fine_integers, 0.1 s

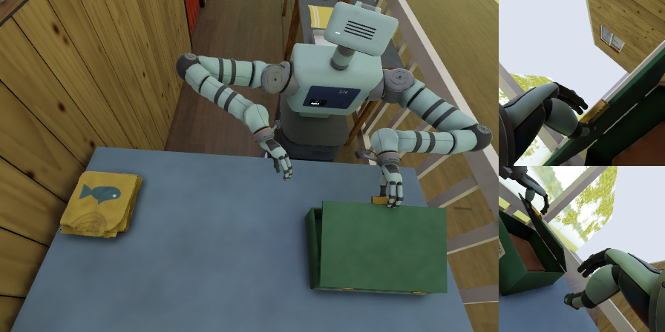R 473 -195 1023, 49 29 -82, 71 41 57, 43, tips 12 11 105, 18 67 105, 3 67 105. L 557 116 1032, 71 0 -70, -70 0 -71, 26, tips 13 -20 105, 18 -59 105, 4 -59 105. Base. Camera 881 -318 1697, -53 2 -85, -5 100 5
47338,-19452,102270,13685,23802,7460,4297,1215,1147,10458,1776,6694,10524,319,6713,10537,55735,11639,103203,-17557,17550,-7331,2611,1251,-2026,10460,1772,-5900,10546,361,-5895,10539,0,0,0

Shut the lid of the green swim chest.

47334,-19473,102269,13687,23800,7462,4301,1223,1121,10458,1770,6643,10527,322,6727,10537,55087,11645,101952,-17538,17530,-7357,2514,1251,-2126,10360,1768,-5873,10526,361,-5995,10539,-2,5,-4
